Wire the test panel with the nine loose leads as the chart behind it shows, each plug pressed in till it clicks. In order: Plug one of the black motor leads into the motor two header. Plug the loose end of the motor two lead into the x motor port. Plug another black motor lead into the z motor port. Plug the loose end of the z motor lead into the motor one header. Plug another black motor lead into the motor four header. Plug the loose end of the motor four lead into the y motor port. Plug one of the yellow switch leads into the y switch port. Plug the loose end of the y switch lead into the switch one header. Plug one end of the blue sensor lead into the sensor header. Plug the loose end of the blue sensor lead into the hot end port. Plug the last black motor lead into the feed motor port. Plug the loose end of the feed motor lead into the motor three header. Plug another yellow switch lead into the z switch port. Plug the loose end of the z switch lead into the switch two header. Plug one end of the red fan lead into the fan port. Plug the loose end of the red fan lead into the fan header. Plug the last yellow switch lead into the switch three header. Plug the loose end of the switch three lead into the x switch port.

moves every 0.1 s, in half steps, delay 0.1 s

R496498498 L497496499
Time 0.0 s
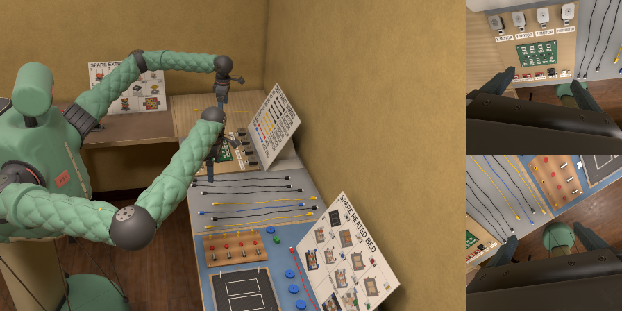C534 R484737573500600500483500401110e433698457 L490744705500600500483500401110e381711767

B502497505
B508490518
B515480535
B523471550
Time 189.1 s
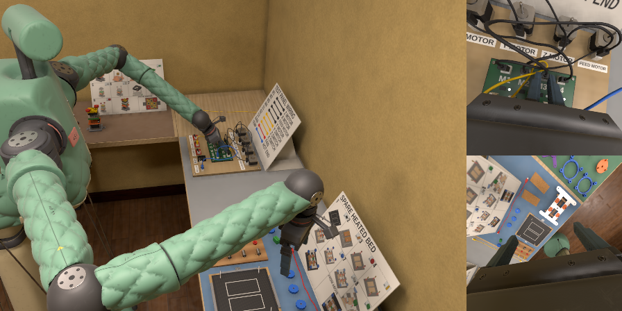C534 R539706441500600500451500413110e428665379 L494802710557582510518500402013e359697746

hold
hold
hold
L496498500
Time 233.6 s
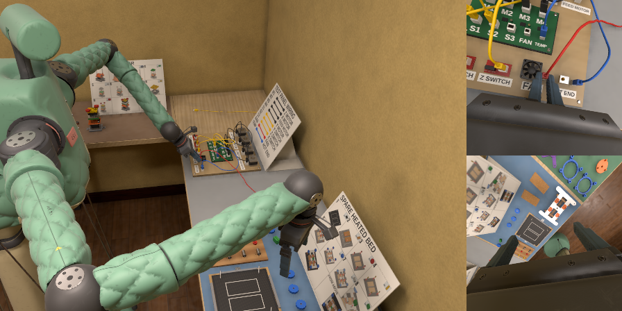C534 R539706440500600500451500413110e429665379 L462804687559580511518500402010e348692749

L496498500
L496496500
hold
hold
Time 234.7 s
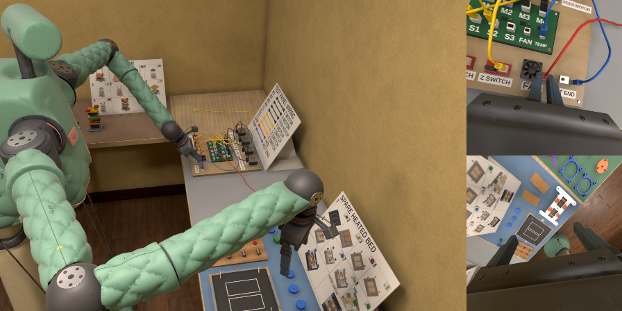C534 R539706441500600500451500413110e429665379 L462804687557581511518500402010e348691749

hold
hold
L497498502
L488494500
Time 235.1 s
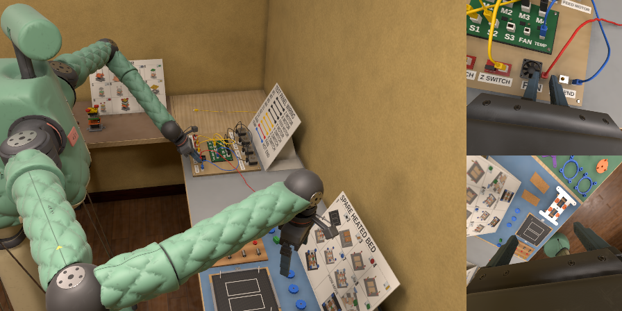C534 R539706441500600500451500413110e429665379 L462804687557581511518501402021e348691749

L476484498
L472456496
L476426495
L497402490497490506500
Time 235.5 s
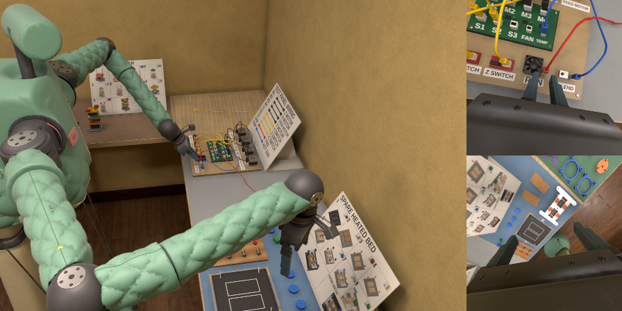C534 R539706441500600500451500413110e429665379 L458800686557581511518501402021e343689749

L515390482496476516500
L535404473491462528500e577492497
L547420465486452536500e615496490
L556444458479444540500
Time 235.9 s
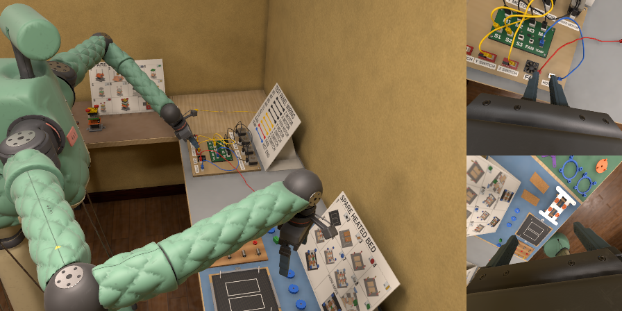C534 R538705441500600500451500413110e429665379 L461779683546587516533500406021e346685750

L559462454475440540500
L558478449471442538500
L557486448467440535500
L556494449464440530500
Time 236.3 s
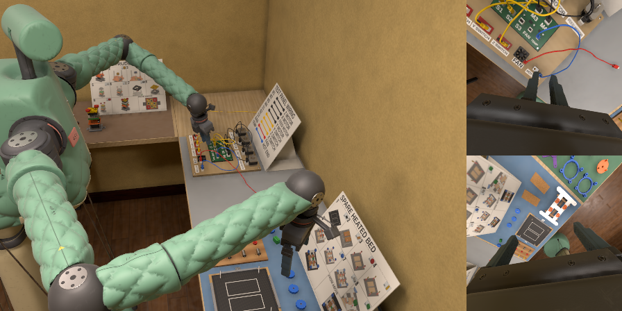C534 R540706441500600500451500413110e429665379 L473771674513598511568499427021e371686746

L557498448461440525500
L558504449458442520500e561526473
L565510448455440515500
L567516449452440510500
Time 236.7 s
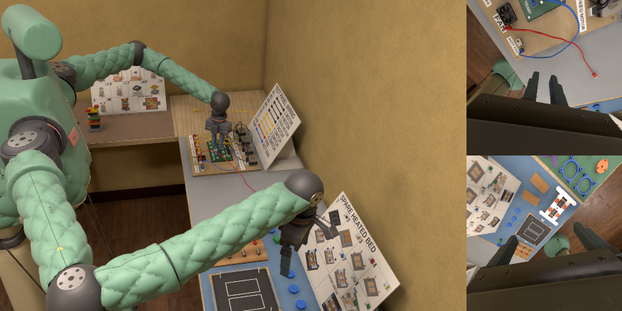C534 R539706441500600500451500413110e428665379 L486771662494599485593500463021e386690740

L566522450452440505500
L567526452453440500500
L566534454455440494500
L569544455453442488500e505562481
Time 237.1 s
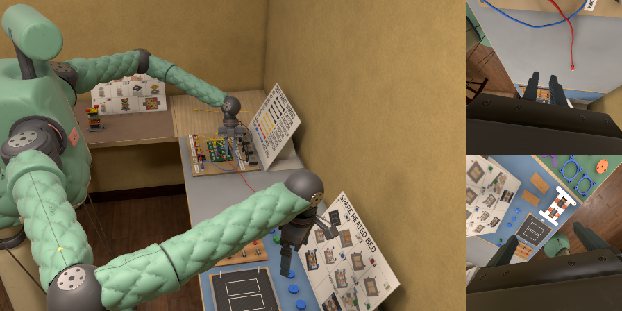C534 R539706441500600500451500413110e428665379 L501775651503588452600500506021e389700737

L572552457456442484500e503570477
L570560461461446481500e504578472
L564566467467452480500
L550558475479468484500
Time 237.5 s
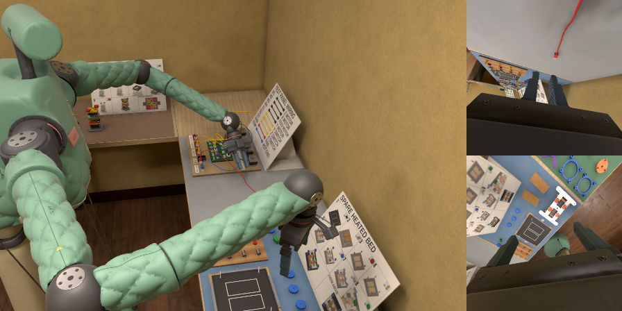C534 R539706440500600500451500413110e428665379 L516786642533568434589501546021e389713733

L537550480489482490500
L521530488496492493500
L504512495
hold
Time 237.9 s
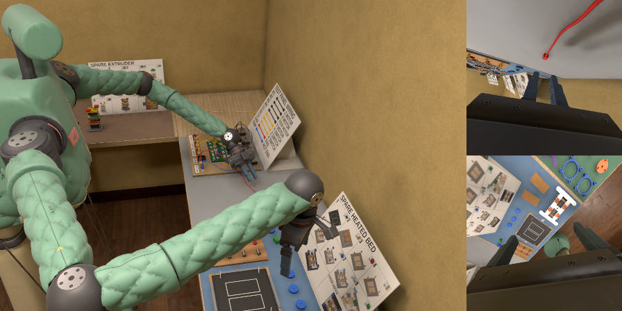C534 R539706441500600500451500413110e428665379 L525796638548558434581500559021e391723728

hold
hold
hold
hold
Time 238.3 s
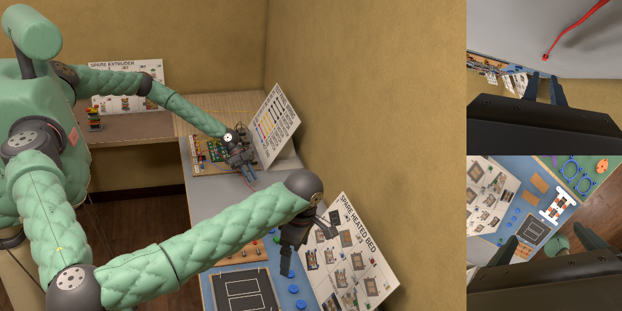C534 R539706441500600500451500413110e428665379 L525797638549557434580499560021e390723728

L497496499
hold
L497496502
hold
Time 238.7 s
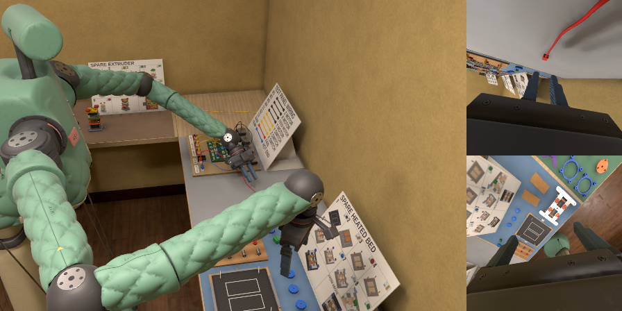C534 R539706441500600500451500413110e428665379 L525796637549558435580499560021e391723728

hold
L506512487500504500500
L514526473498508501500
L521540465498512501500
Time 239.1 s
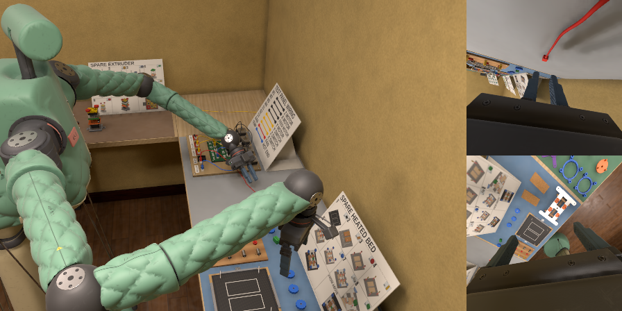C534 R539706441500600500451500413110e428665379 L526798636548558433582499558021e391724727

L522546466500512500500
L515544475
L506534487500502500500
L500516496
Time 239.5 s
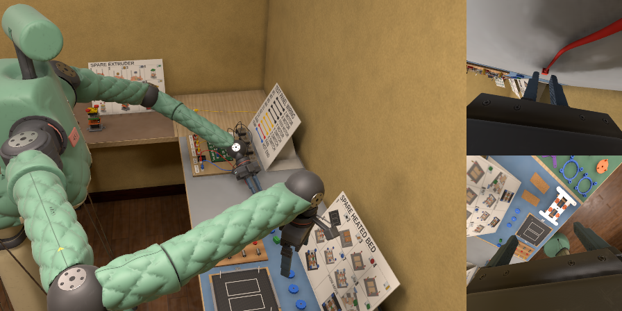C534 R539706441500600500451500413110e428665379 L530808629543558430585500552021e397733719

L497502499
hold
L497500499500500500478
hold
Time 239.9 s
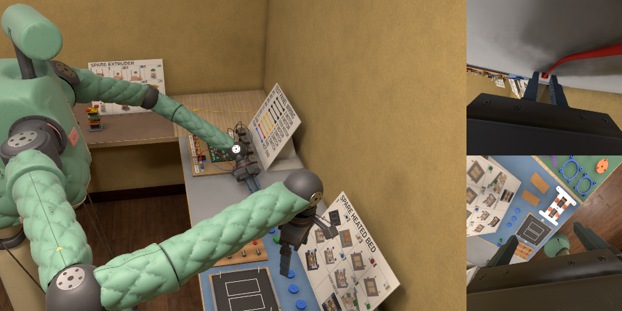C534 R539706441500600500451500413110e428665379 L530809629543557430585500553022e398735718

hold
hold
hold
hold
L494474506e509486504
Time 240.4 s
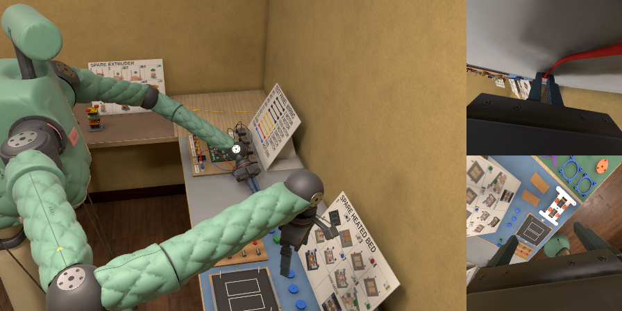C534 R539706441500600500451500413110e428665379 L530809629543557430585500552010e398735718

L489444516503504501500e507464517
L482416536512518505500e513438527
L471406549523532512500
L465404562531542514500
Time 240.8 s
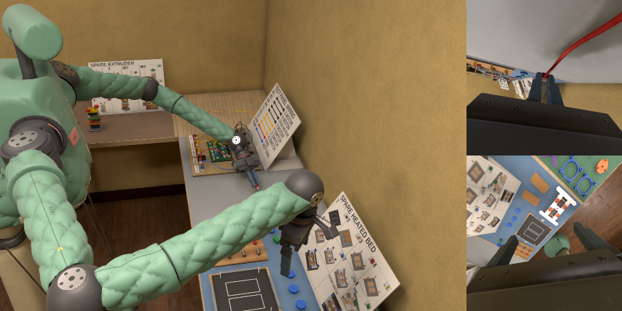C534 R539706441500600500451500413110e428665379 L528798634536562430589499546010e398727723

L462410566539550514500
L460428570542554512500
L458440571545554509500
L456450575548558502500e529436502
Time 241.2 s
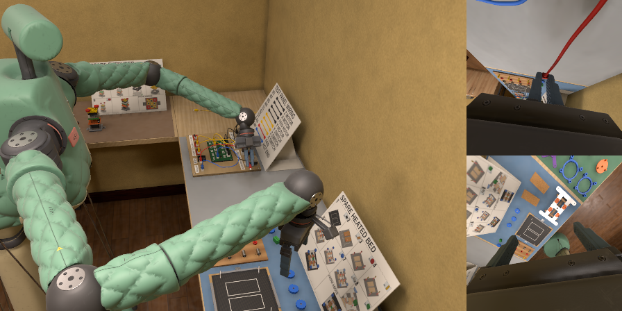C534 R539706440500600500451500413110e428665379 L520781647507582443599499512010e401709728

L453460574547558498500e523440503
L451466575547558493500e513446506
L450474573547558489500e497458511
L451480571544556484500e486462515
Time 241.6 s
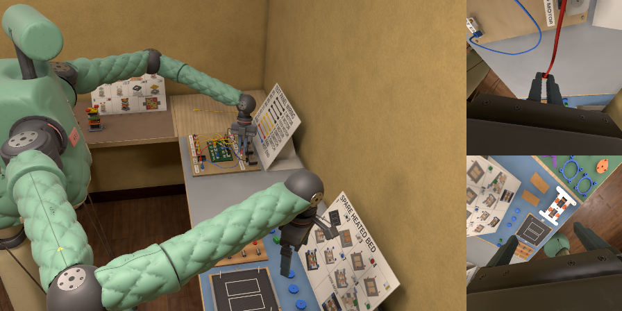C534 R539706441500600500451500413110e428665379 L511774662493596474596499471010e402696731

L451484571542556480500
L449484574540558477500
L446484574537556472500
L443490577534556466500
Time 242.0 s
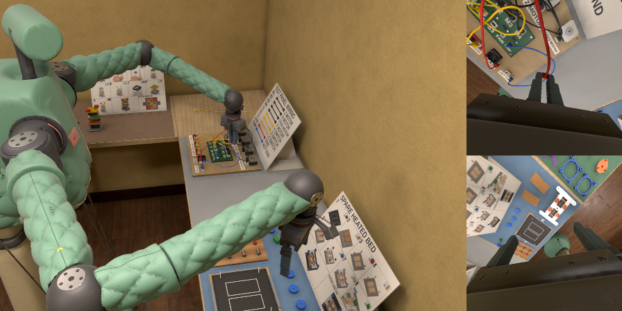C534 R539706441500600500451500413110e428665379 L501771677504600504576499435010e394688737

L439498578529554467500
L437510579525552464500e382488537
L438526576520550463500e377490531
L439552566515548463500
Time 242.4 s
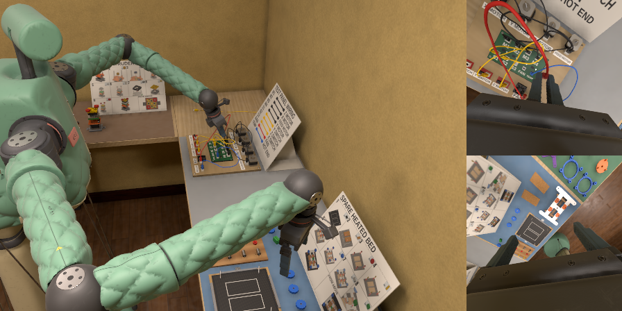C534 R539706441500600500451500413110e428665379 L488772692534593517545500411010e370684746

L445576553511542468500
L460588535505530476500
L474588522503518485500
L487572510
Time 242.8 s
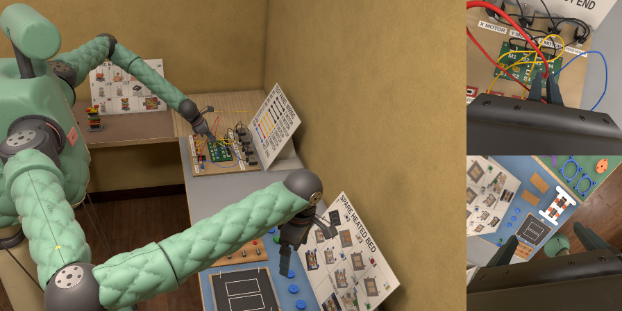C534 R539705441500600500451500413110e428665379 L479787702555583511520500402010e348685749

L495554503
L497526499
hold
hold
